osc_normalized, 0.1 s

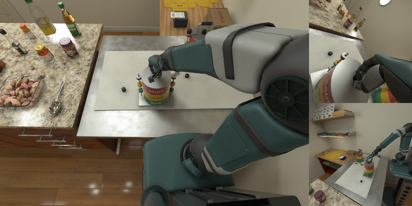R 444 126 224, 6 -8 -99, 91 40 3, 20, tips 15 30 124, 24 65 125, 6 65 125. Base. Head -4 62. Camera 4 168 764, 46 -3 -88, -7 -100 0

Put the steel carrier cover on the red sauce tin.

[-0.004, 0.004, 0.058, 0.000, 0.000, 0.000, 0.34, 0.000, -0.035, 0.001, 0.006, 0.022, 0.000, 0.000, 0.023, 0.001, 0.000, 0.000, 0.000, 0.000, 0.000]
